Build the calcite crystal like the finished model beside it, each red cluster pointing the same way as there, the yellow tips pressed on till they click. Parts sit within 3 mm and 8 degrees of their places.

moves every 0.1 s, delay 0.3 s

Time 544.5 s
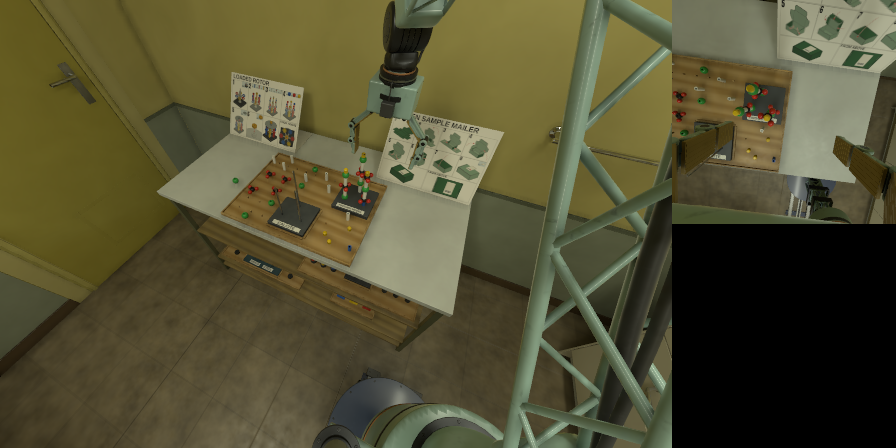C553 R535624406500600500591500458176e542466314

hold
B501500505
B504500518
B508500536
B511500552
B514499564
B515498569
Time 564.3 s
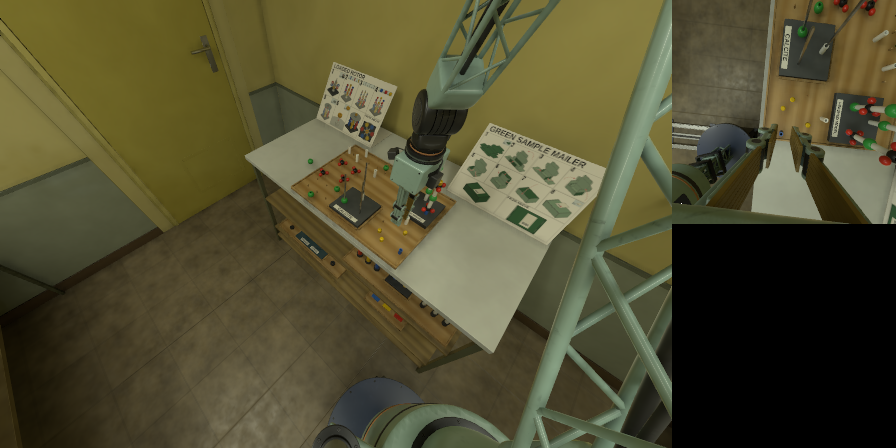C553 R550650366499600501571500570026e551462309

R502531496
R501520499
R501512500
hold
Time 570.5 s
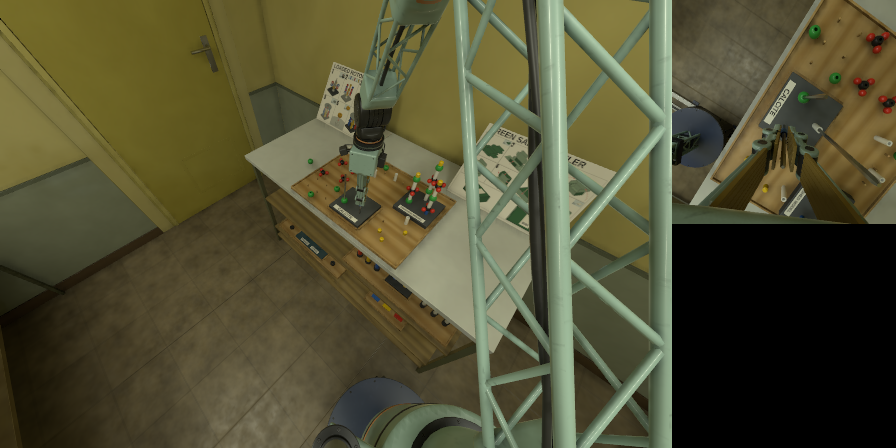C553 R521669403500600499533501594013e532486336

R500508500501500500513
R500504500
hold
hold
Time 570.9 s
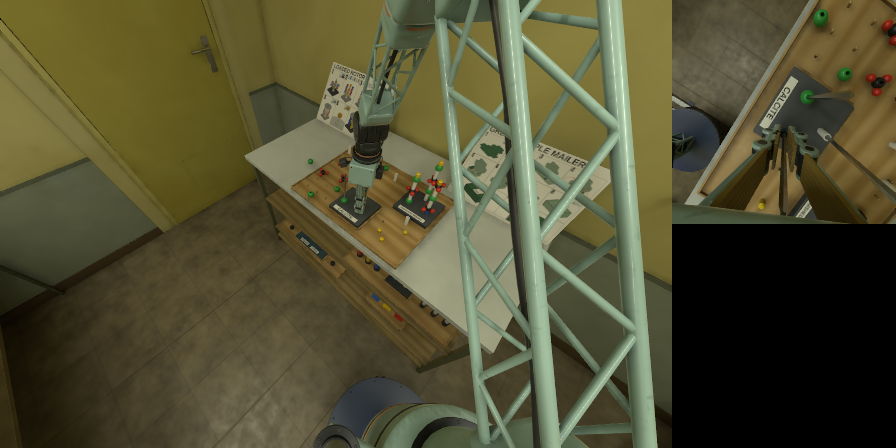C553 R521678403500600500533500594013e531493342

hold
hold
R500489500
R500477500
R500460500
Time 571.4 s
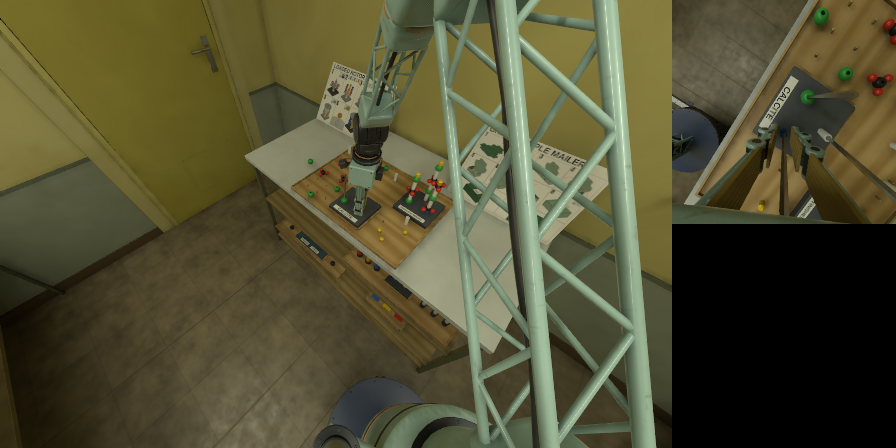C553 R521679403500600500533500594026e531493342

R500451500
R500444500
R500443500
R500443500
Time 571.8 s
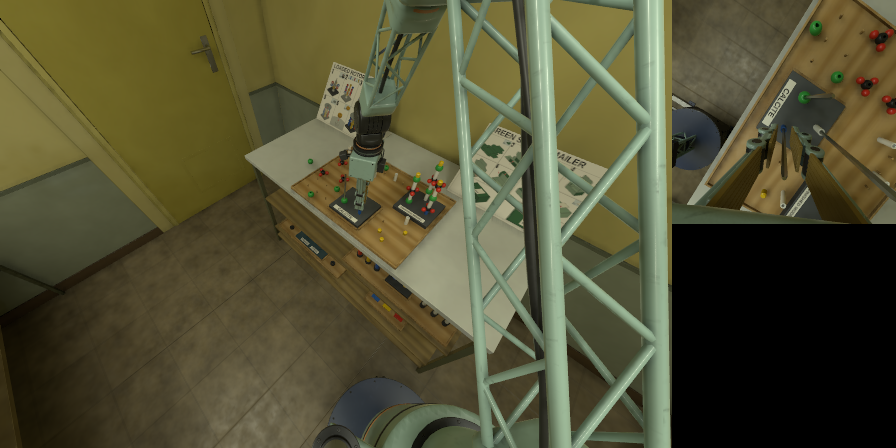C553 R521668403500600501533499594026e532488337

R500443502
R503445508
R506451518
R512466533
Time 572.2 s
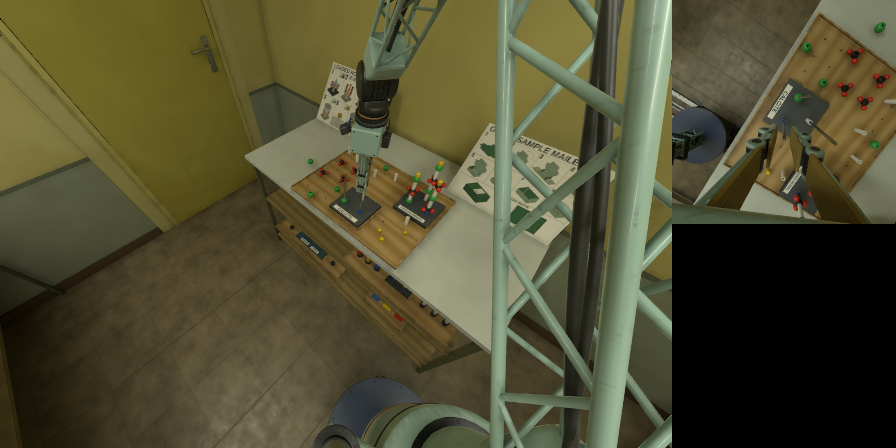C553 R521644403500600501533499594026e534475324

R516482546
R520498554
R520505555
R520511554
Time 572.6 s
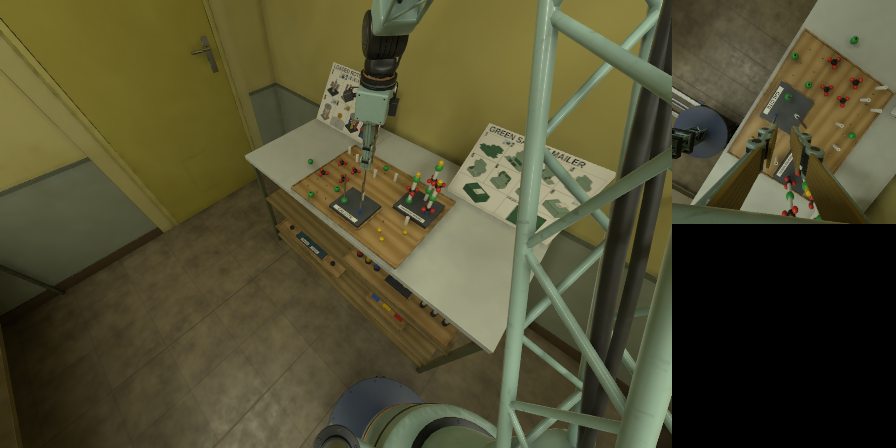C553 R525626412500600501533499594026e536469318

R520517554
R519523552
R518529549502500499500
R516536544
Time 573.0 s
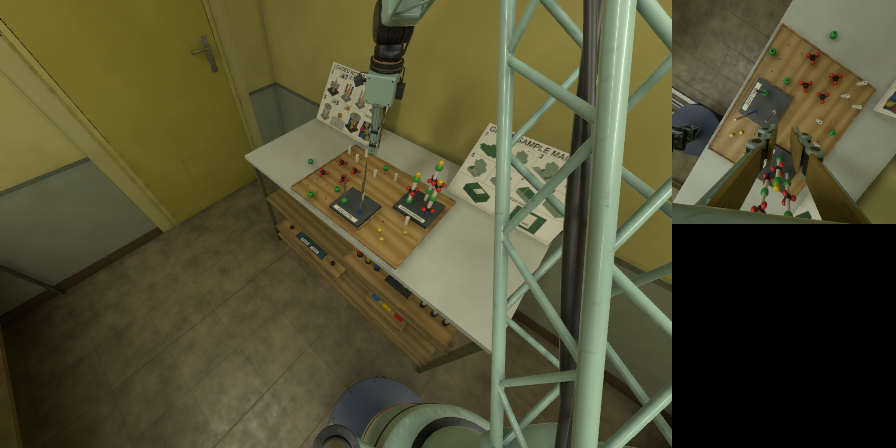C553 R532628433499600498533502594026e540481332

R514542539
R512549532
R510553525
R507555517
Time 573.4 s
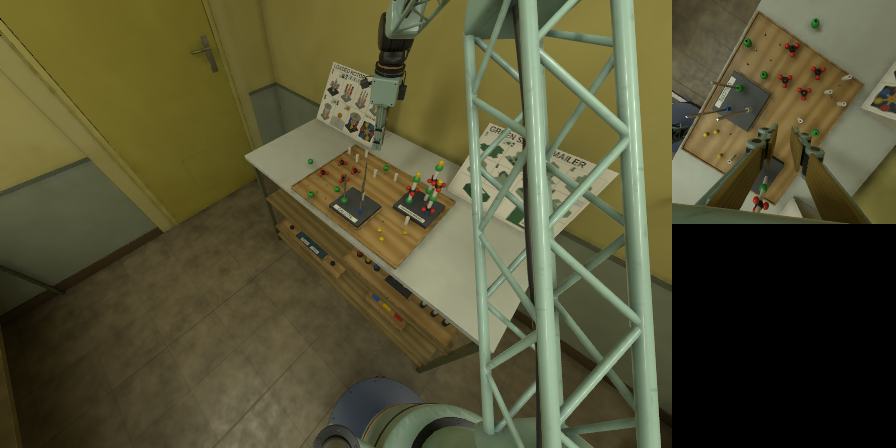C553 R539640452500600498533502594026e544498347

R504553511
R502545506
R501536503
R500523501
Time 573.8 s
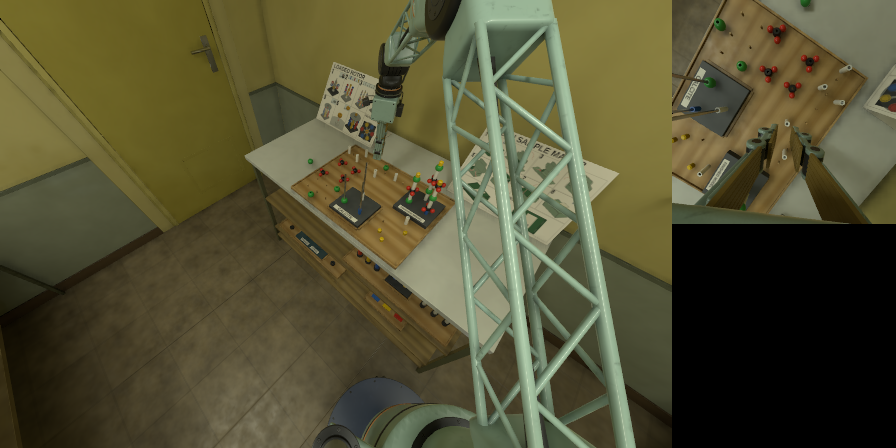C553 R543660461500600498533502594026e546516359

R500514500
R500506500
hold
hold
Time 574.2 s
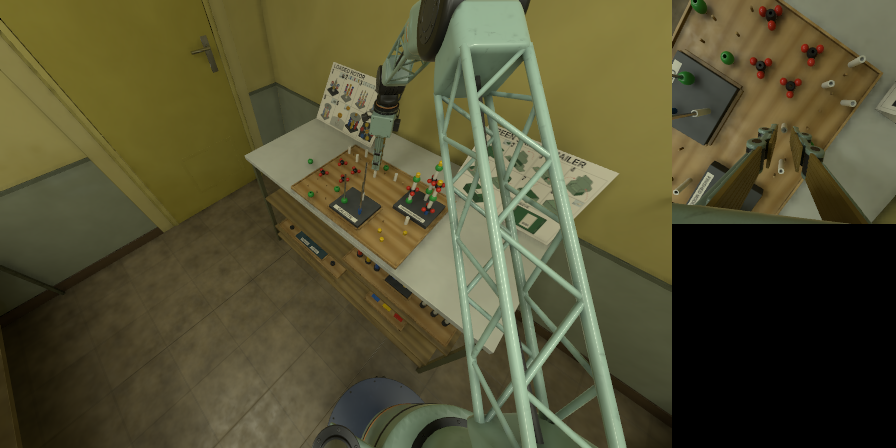C553 R543673462500600499533501594026e546524364

hold
R500507501
R500515500
R500519500
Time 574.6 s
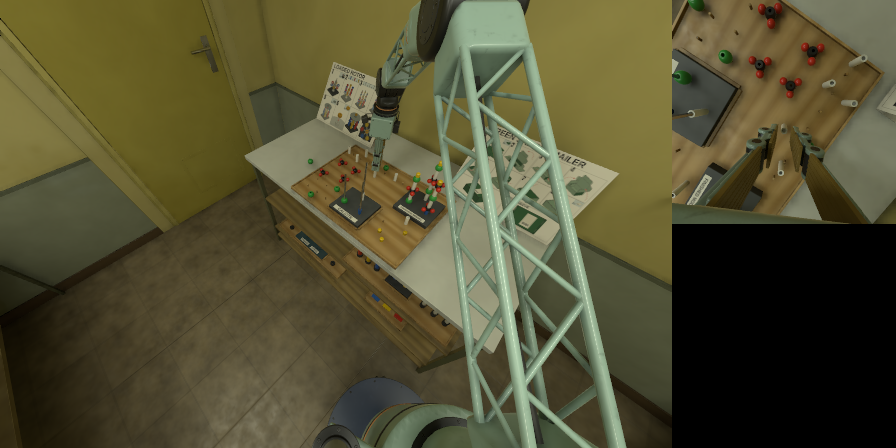C553 R543674462500600500533500594026e546524364

R500516500
R500511500
R500507500
R500502500
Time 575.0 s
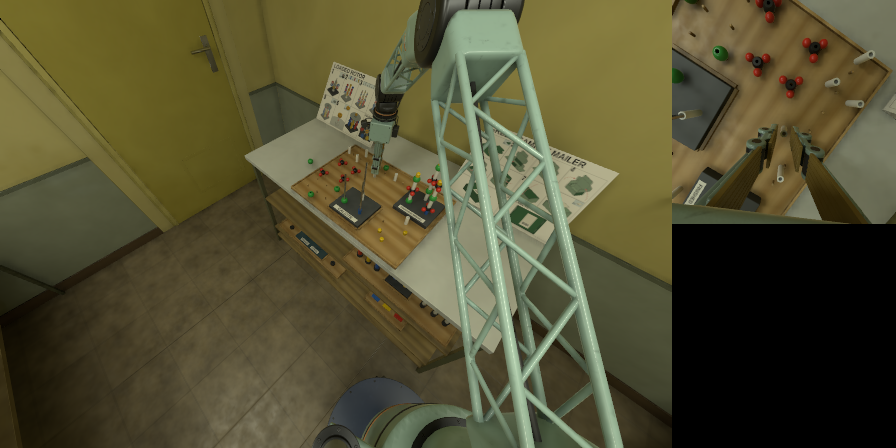C553 R543679462500600500533500594026e546527365

hold
R500500500500500500484
hold
hold
hold
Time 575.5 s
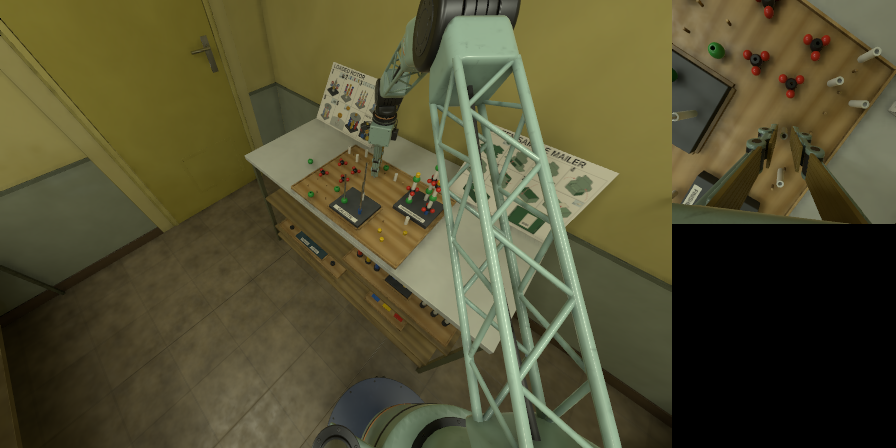C553 R543682462500600500533500594026e546529366

R500498500
R500490500500500500496
R500478500
R499463499
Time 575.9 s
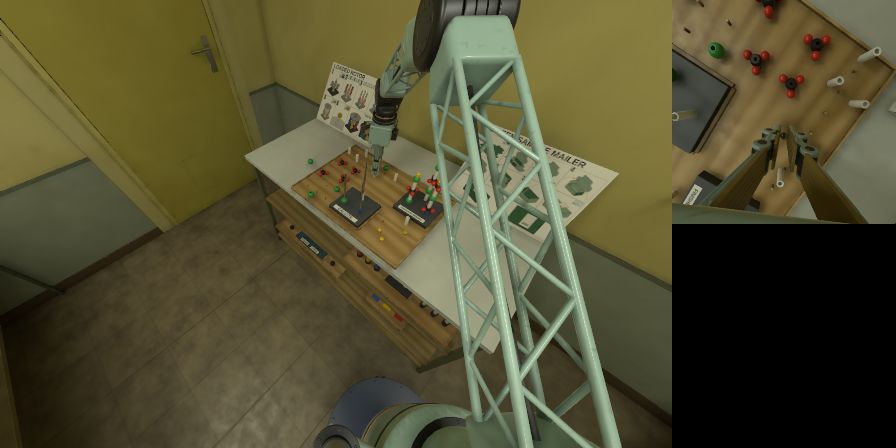C553 R543682462500600500533500594013e546529366

R497453496
R494447492
R490447488
R486451483
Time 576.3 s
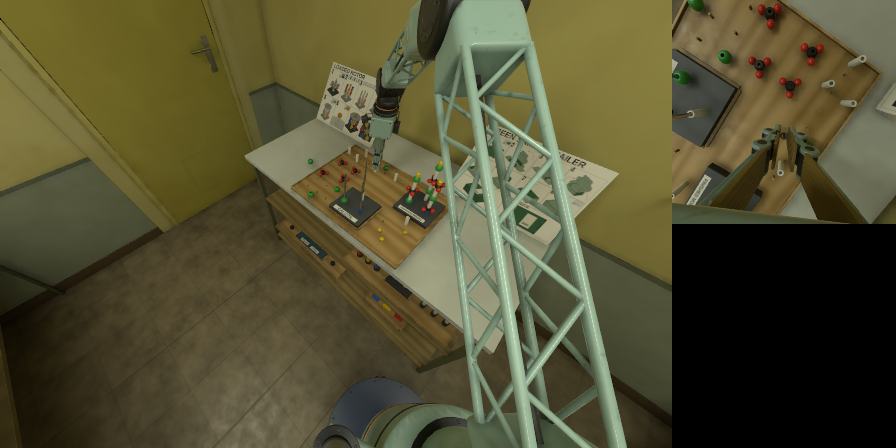C553 R543671462500600501533499594013e546524363

R482453478
R477459472
R473465467
R470473463
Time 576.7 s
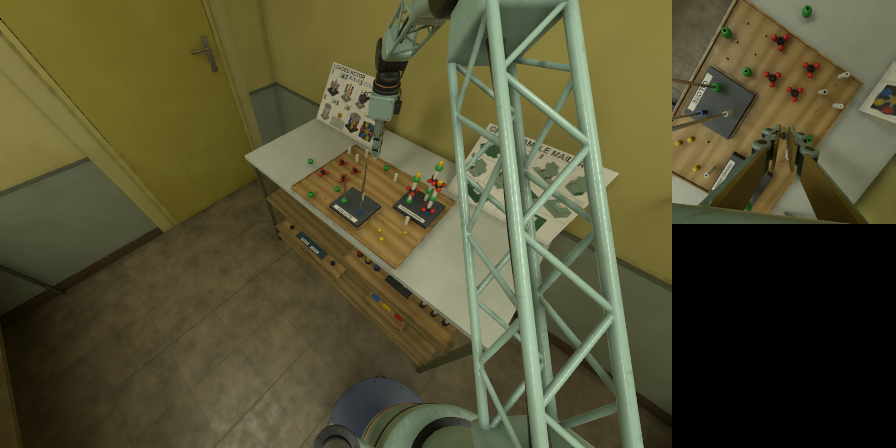C553 R538650456500600501533499594013e544509355

R468480460
R466486458
R465491458
R466496459
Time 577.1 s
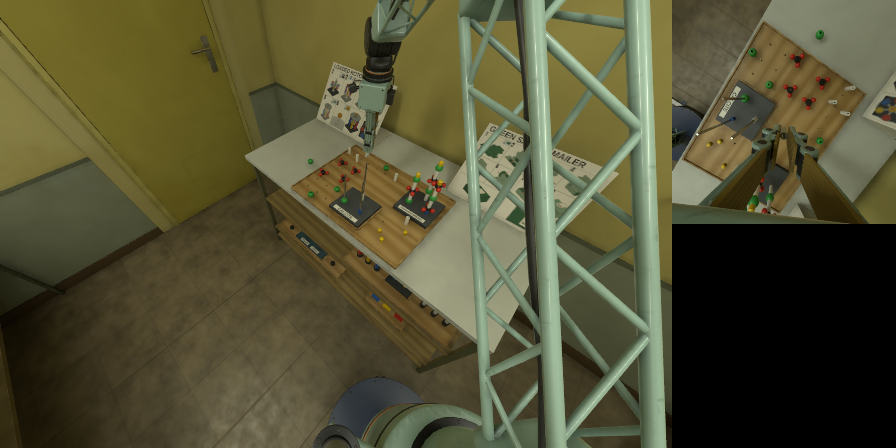C553 R527637443501600502533498594013e538493342

R469500461
R474503467
R480504475
R489506486
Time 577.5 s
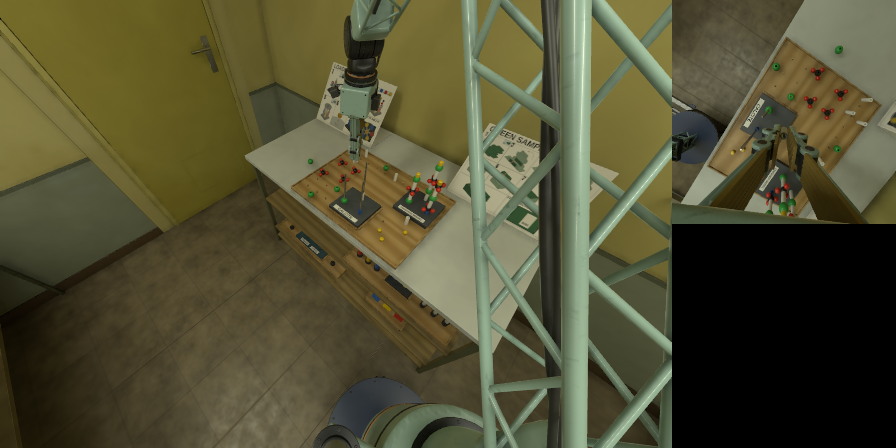C553 R513633426501600502533498594013e531482331

R496508494
hold
hold
hold
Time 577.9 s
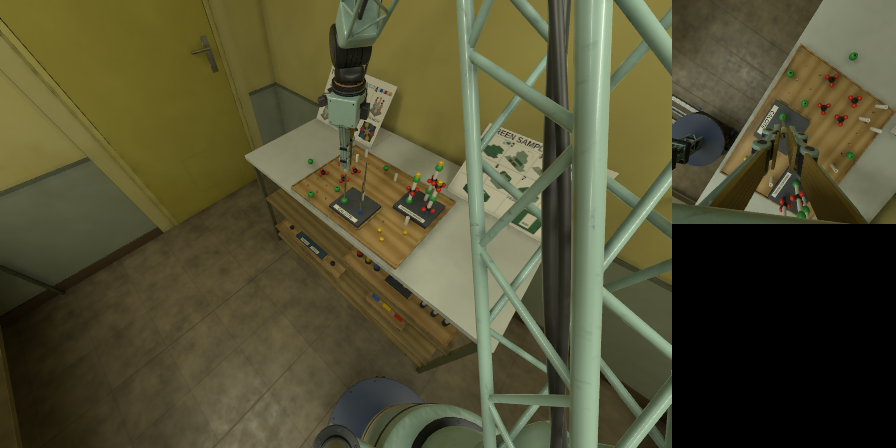C553 R507635417501600501533499594013e526478326

hold
R499505500
R500509500
R500513500
R500513500
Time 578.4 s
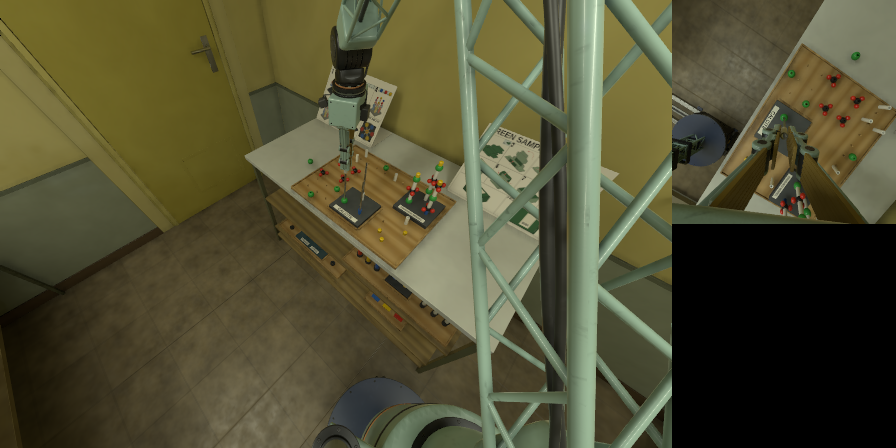C553 R507636417500600500533500594013e526478327

R500520501
R500529500
R500538500
R500542500
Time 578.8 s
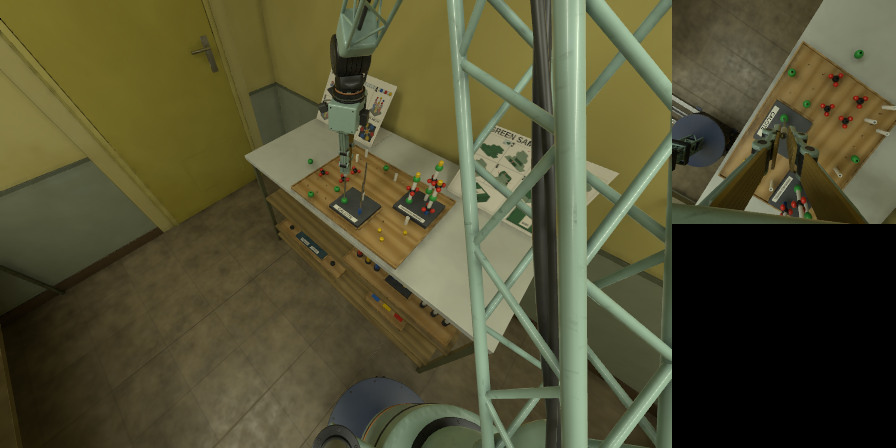C553 R506640417500600500533500594013e526480329

R500543500
R500541500
R500533500
R500525500
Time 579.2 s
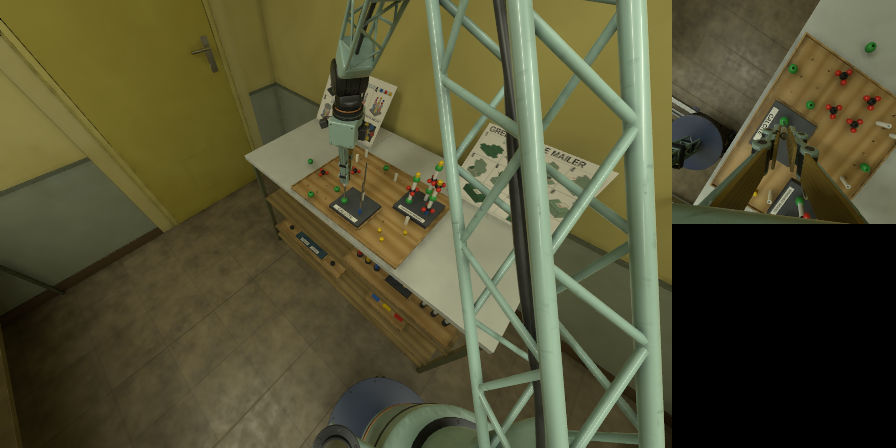C553 R506654418500600499533501594013e524487336

R500515499
R500508500501500500513
hold
hold
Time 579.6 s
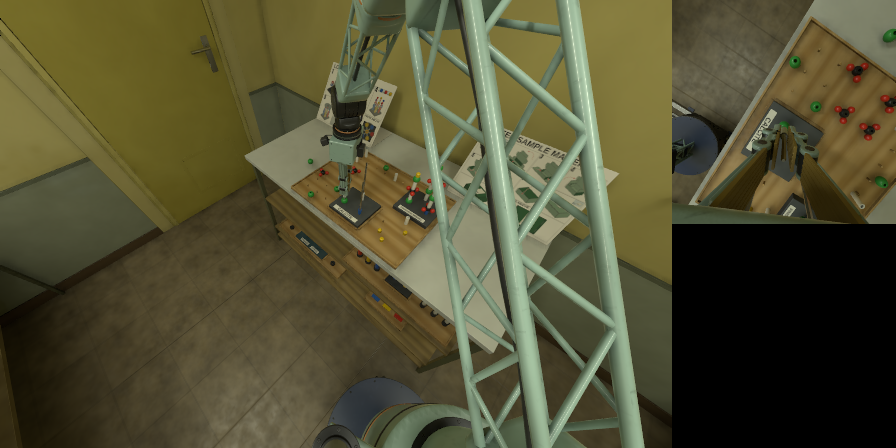C553 R506669417500600499533501594013e523495342

hold
hold
hold
R500490499
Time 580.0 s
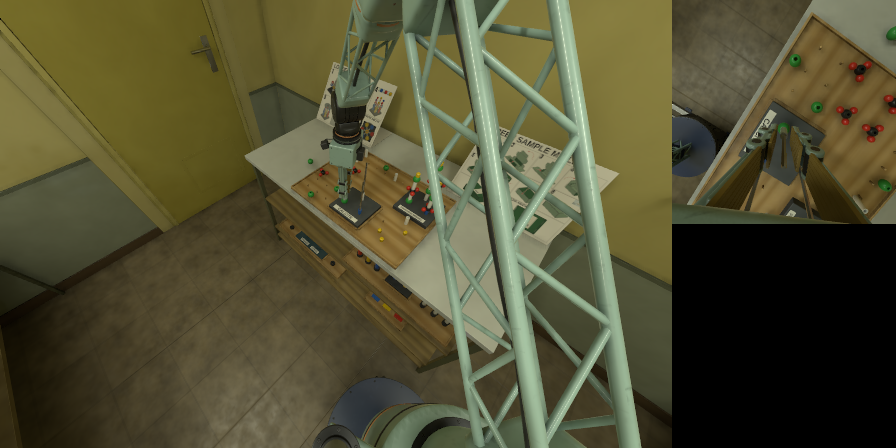C553 R506671417500600500533500594026e523496343

R500478500
R500462500
R500453500
R500447500
R500445502499500500533
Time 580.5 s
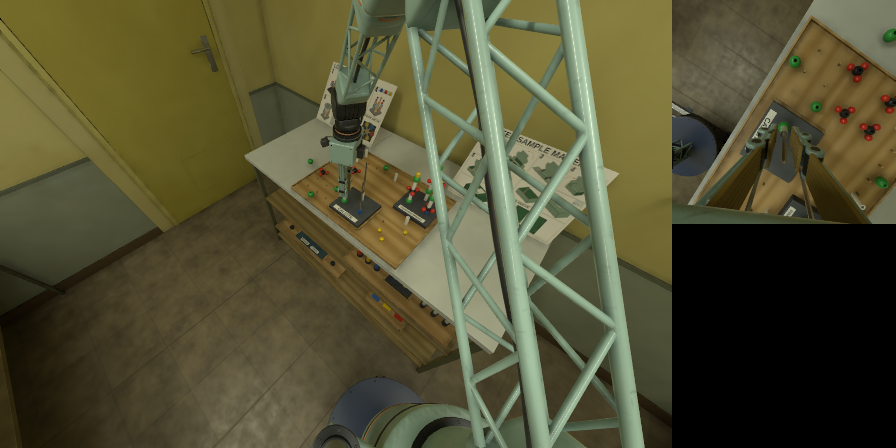C553 R506667417500600500533500594026e523494341

R502449510499502500500
R505455521499504500500
R510471536499507500500
R512488548499509500500
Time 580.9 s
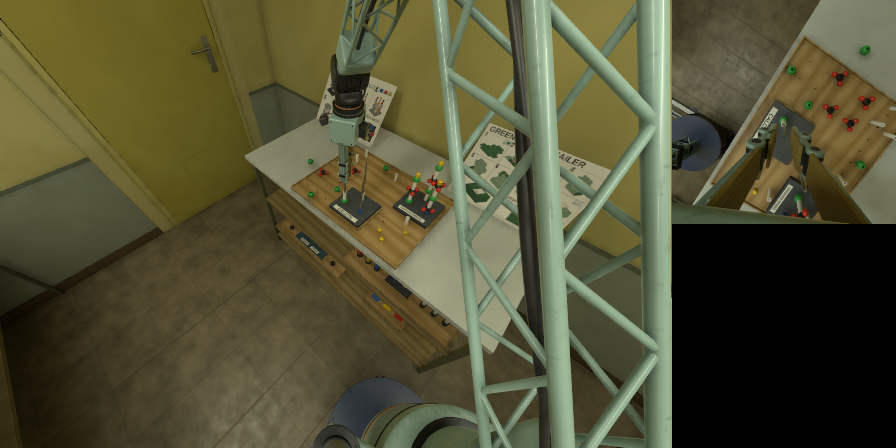C553 R506646418500600501533499594026e525483331

R514502554499511500500
R514509555500511500500
R514515553501511500500
R513522551502511500500
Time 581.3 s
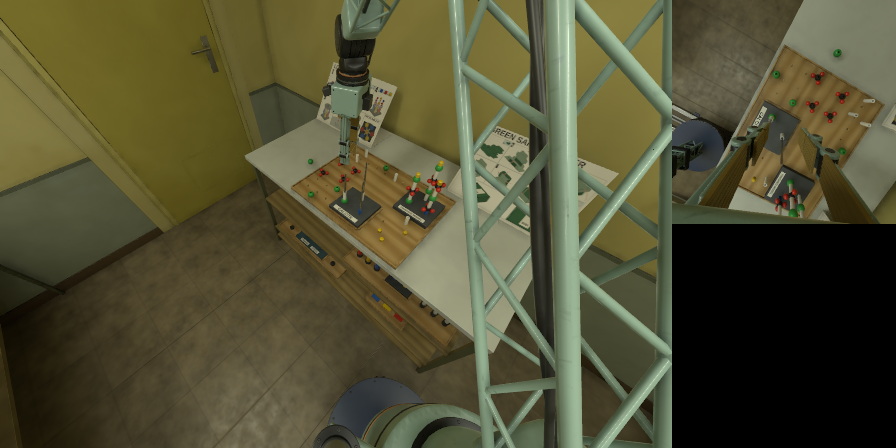C553 R510633430500600500541500591059e528484333

R511530547502511500500
R511537543502510500500
R510545536502510500500
R508550529503510499500
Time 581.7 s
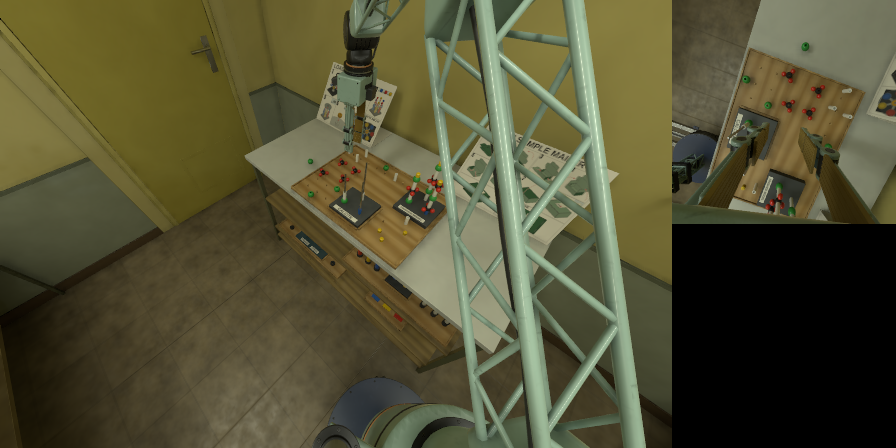C553 R515637451500600498555502584059e531501348

R504551519503508499500
R502549513503506500500
R502543507
R502533503
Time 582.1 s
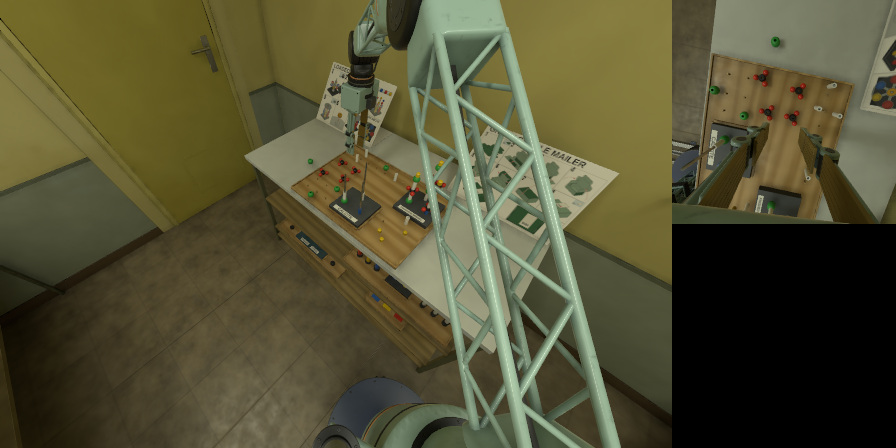C553 R519654466500600497566502575059e532521361

R500522501
R500513501
R500506500
hold
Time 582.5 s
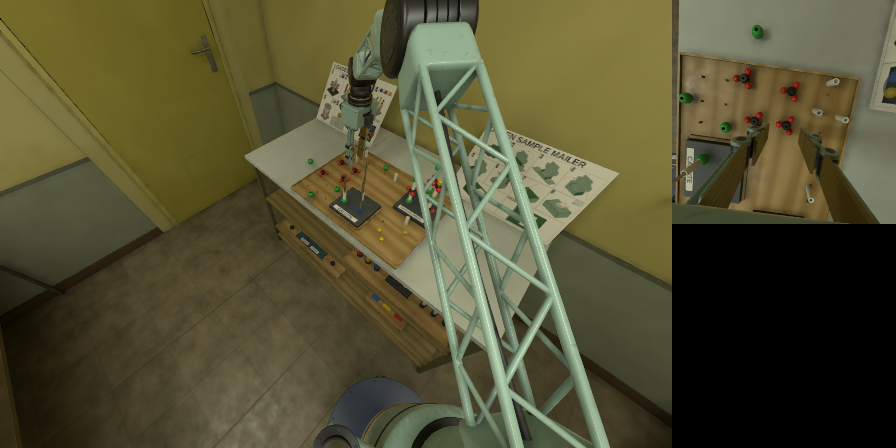C553 R520670469500600499570501571059e532532366

hold
hold
R500511500
R500521500
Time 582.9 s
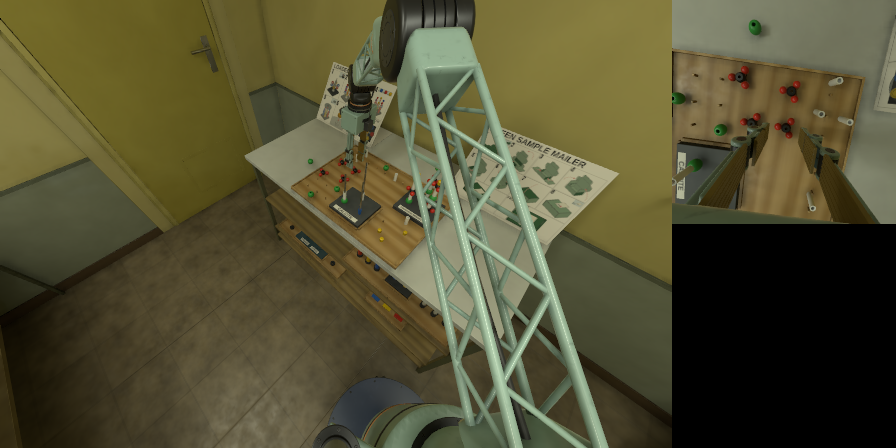C553 R520674469500600500570500571059e532533367

R500529500
R500526500
R500518500
R500511500
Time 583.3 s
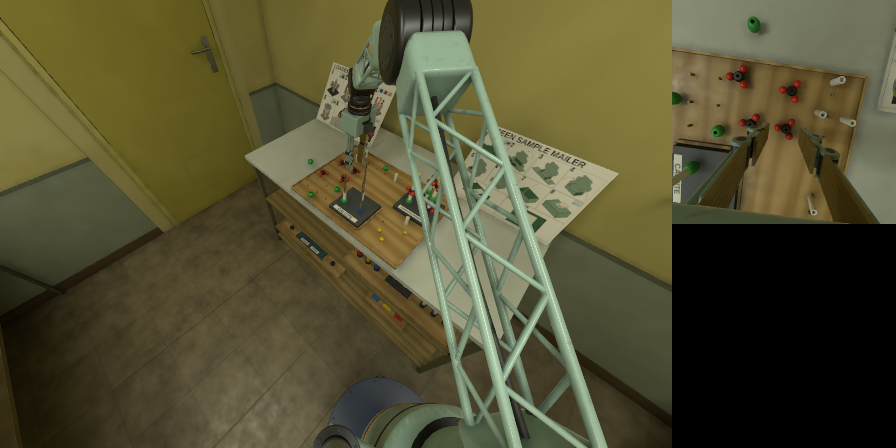C553 R520678469500600500570500571059e532535368

hold
hold
hold
R500500500500500500483
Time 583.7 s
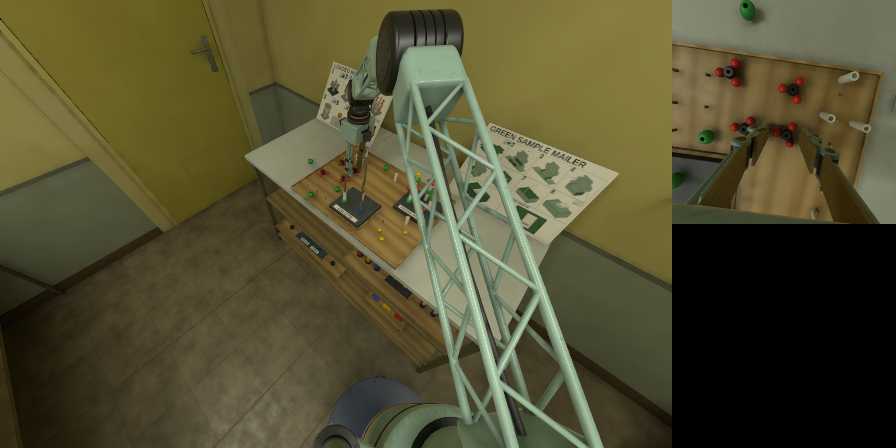C553 R520686469500600500570500571059e532540370

hold
hold
hold
R500498500
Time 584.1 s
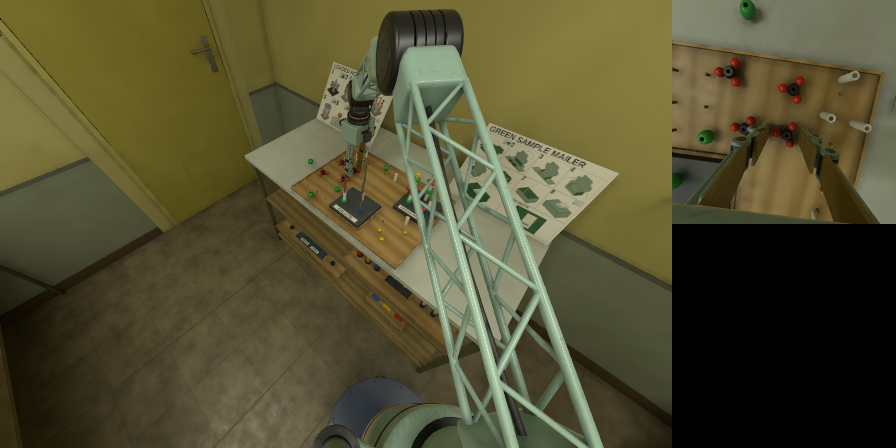C553 R520686469500600500570500571056e532540370

R500488500
R500476499
R500459498500501500500
R500448496
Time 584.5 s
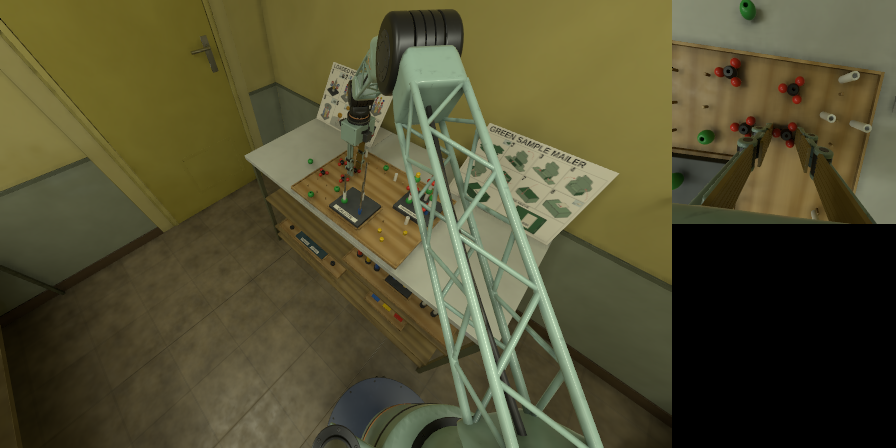C553 R520686469500600500570500571045e532540369

R500442492499504500500
R500443487499507500500
R500445480498509500500
R500446475498510500500
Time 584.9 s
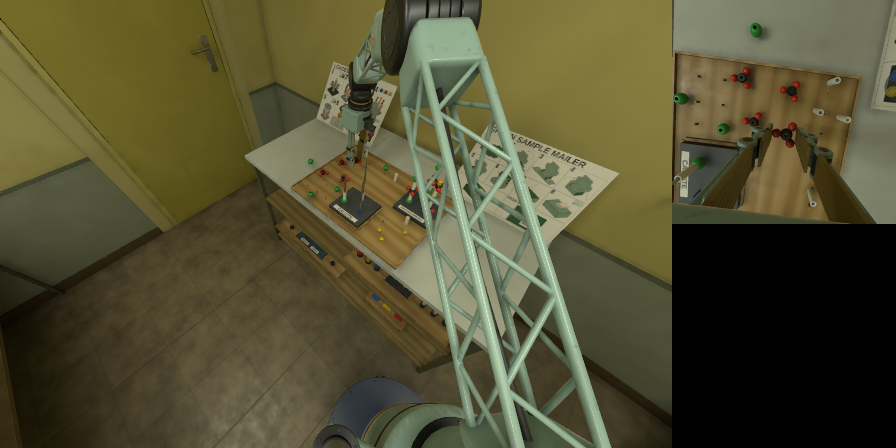C553 R520668468500600501571499571045e532530365

R500451468498511500500
R500456461498511499500
R501463454498511499500
R500469450498511500500
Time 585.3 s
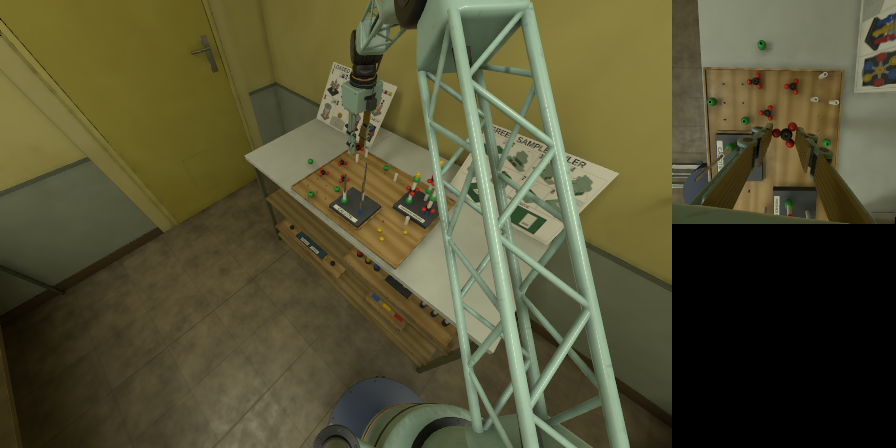C553 R520644458499600502581500559045e533506352

R501477446497511500500
R501482443497511500500
R501489442497511500500
R501494441497511500500
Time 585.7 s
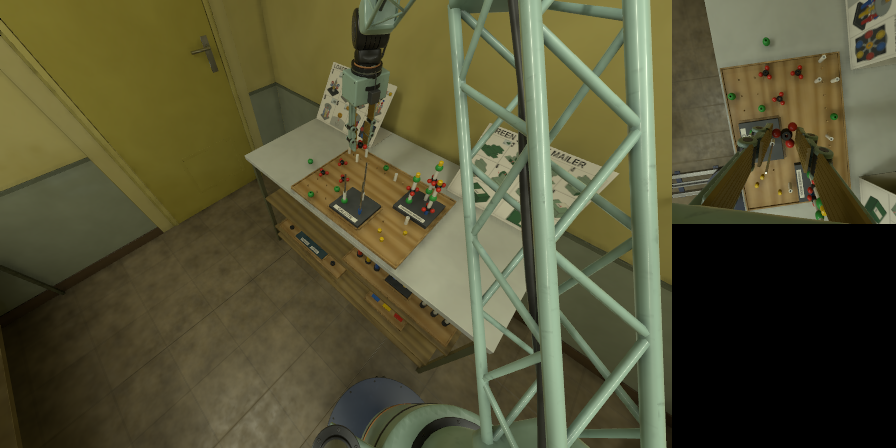C553 R520632441500600503588499547045e533490340

R500500443497510500500
R500506447497508500500
R500515459497506500500
R501521473
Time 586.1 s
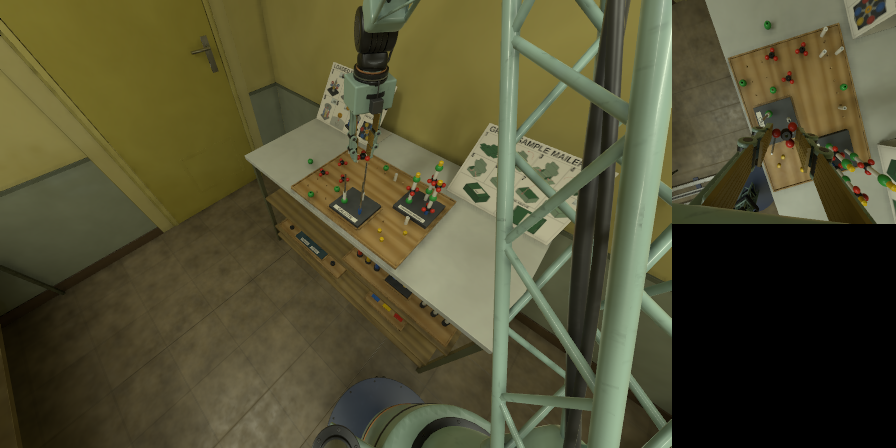C553 R520628418500600503594499533045e534474324

R500520488
R500513496
R500506499
hold
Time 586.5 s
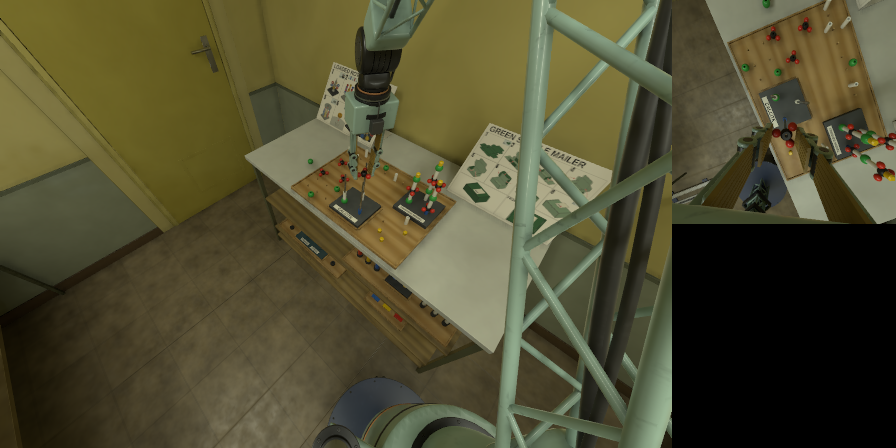C553 R520633403500600501596500527045e534468316

R500500500
hold
R500501500
R500505500
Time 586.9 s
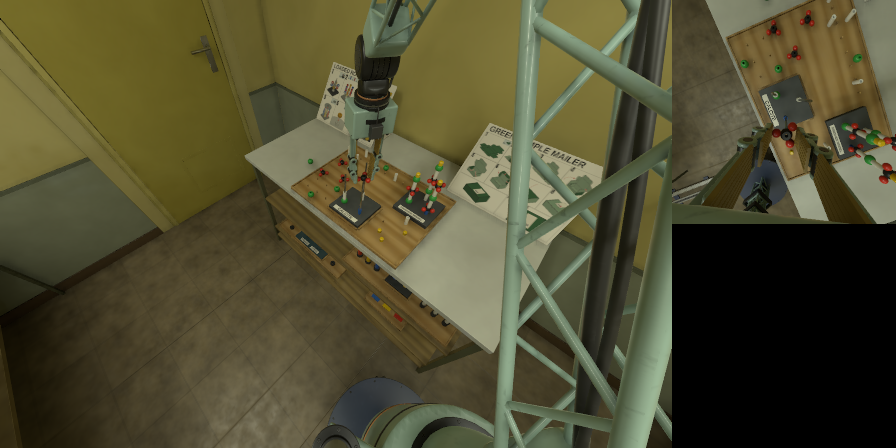C553 R520636402500600500596500527045e534470318

R500509500
R500511500
R500513500
R500520500
R500528500
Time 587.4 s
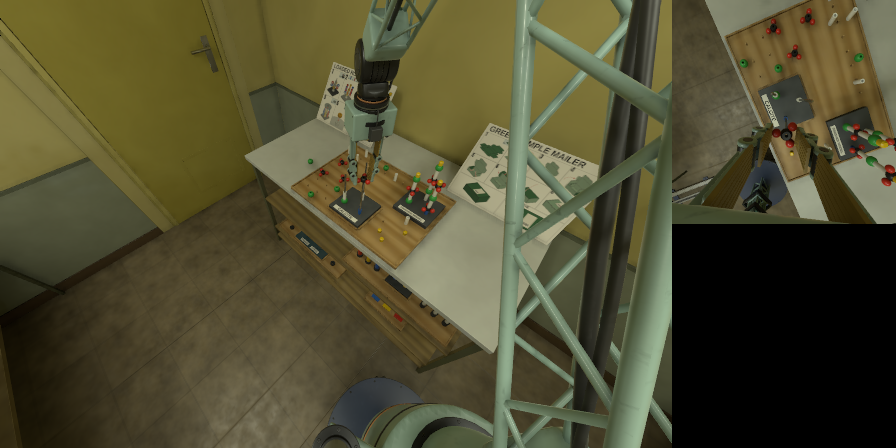C553 R520638402500600500596500527045e534471319

R500533500
R500535500
R499536500
R499536500
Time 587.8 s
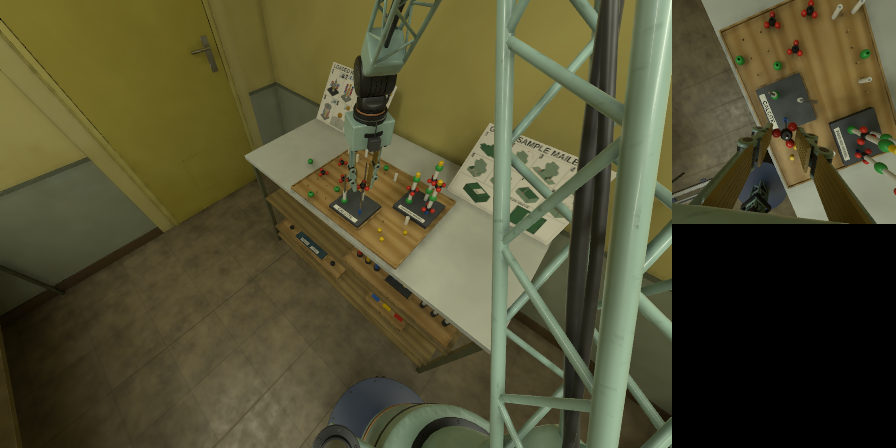C553 R520647402500600499596500527045e533474323

R500536500
R500535500
R500531500
R500525500
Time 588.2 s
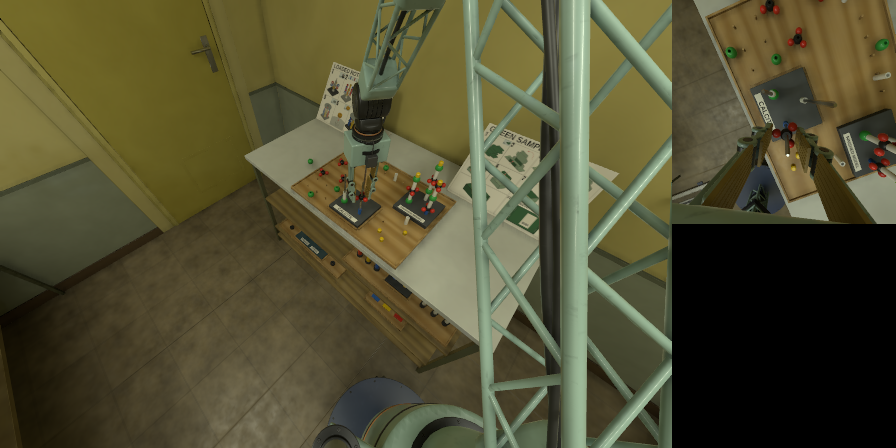C553 R520662403500600499596500527046e532482332

R500516500
R500508499501500500514
R500502500
R499501500
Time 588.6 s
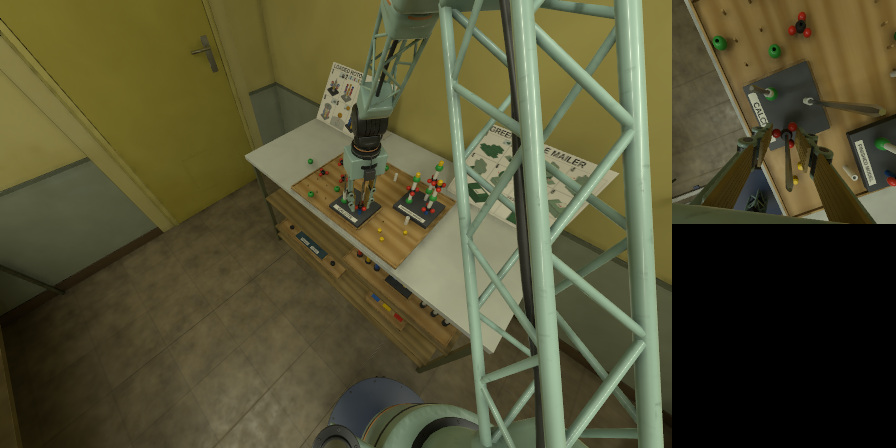C553 R520674403500600499596500527045e531490339

hold
hold
hold
R501489500
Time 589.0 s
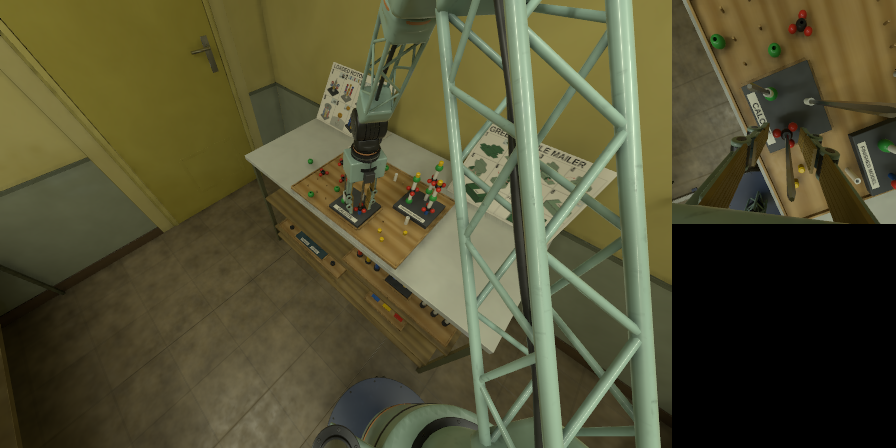C553 R520675403500600500596500527060e530491340

R501476500
R500460500
R498452502
R496446506499498500500
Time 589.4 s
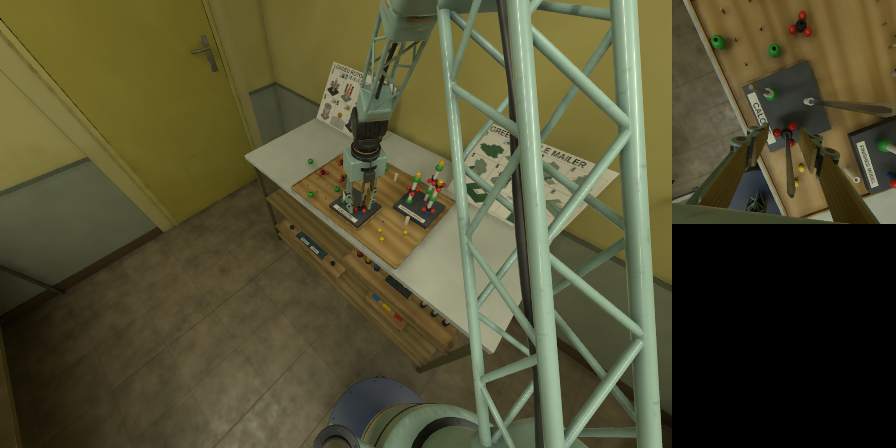C553 R520673402500600500596500527060e530490339

R495445510499497500480
R490450517499496500500
R485455525499495500500
R479466535499495500500
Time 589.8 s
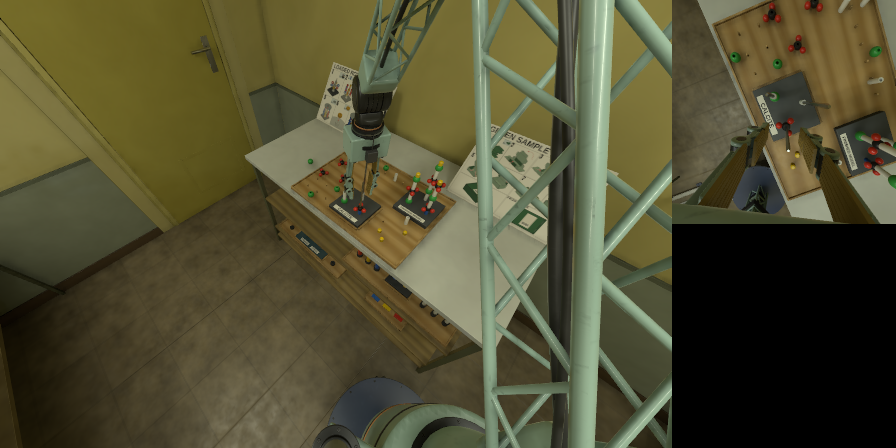C553 R519653404500600501596500528060e532480329

R476479543499495500500
R473496547500495500500
R472510547500495500500
R475527542501495500500
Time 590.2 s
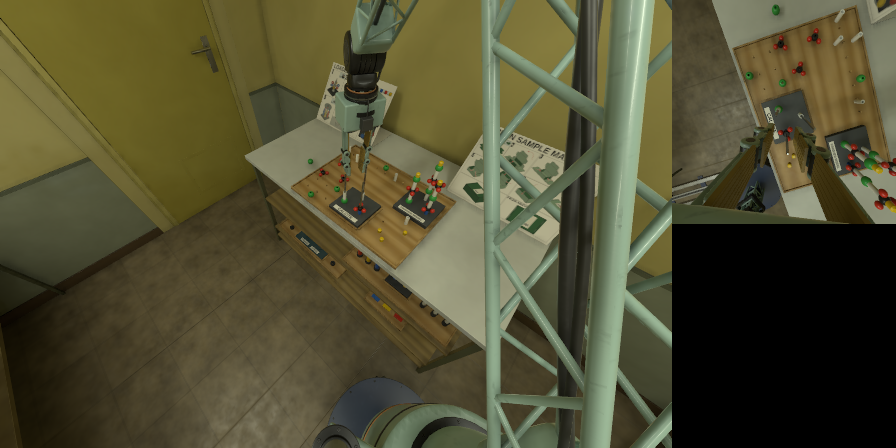C553 R512635417500600500594500535040e529478326

R480540535502494501500
R486550524502495501500
R490554517502496501500
R494555510502497501500
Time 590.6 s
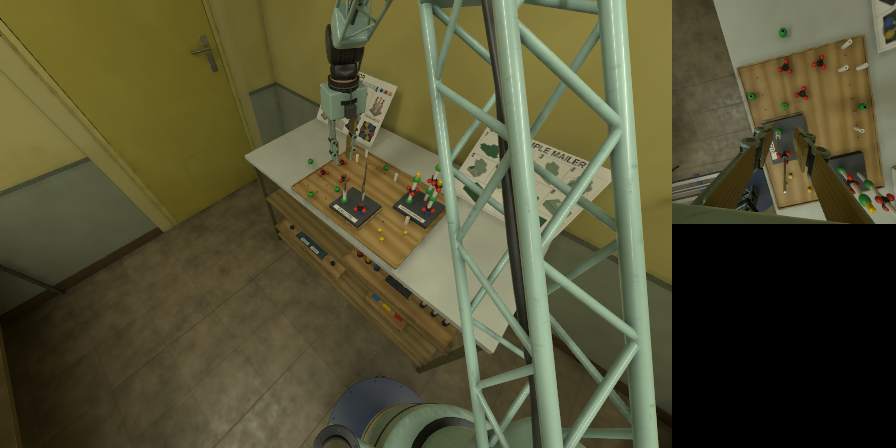C553 R503641433501600498591500541040e524489336

R497551505
R499542501
R500533500
R500520500502500500500
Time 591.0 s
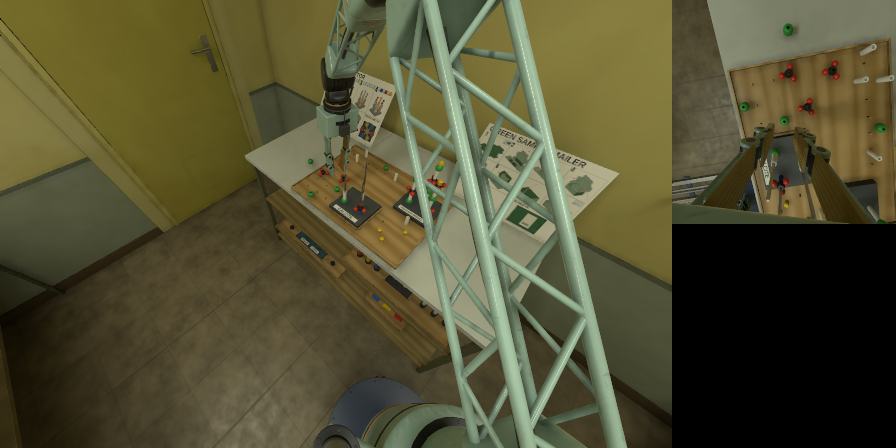C553 R499664439500600498589501546040e520507350

R500511500
R500504500
hold
hold
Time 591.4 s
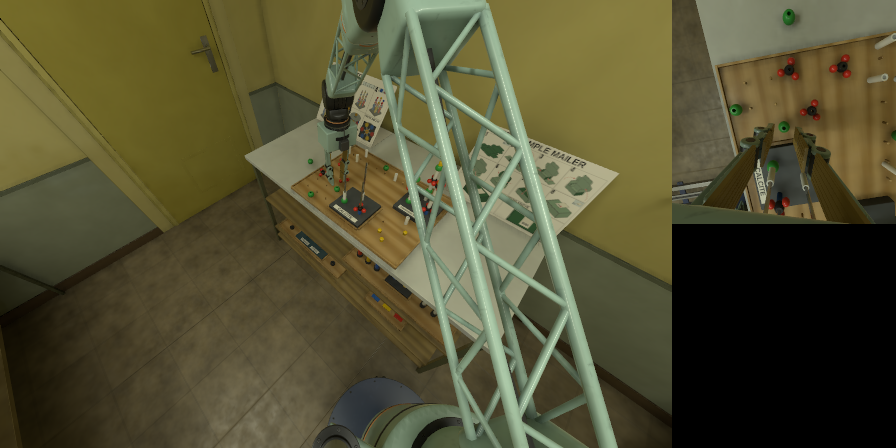C553 R499673439500600499589500546040e519511353

hold
R500511499
R500521499
R500529500
R500526500
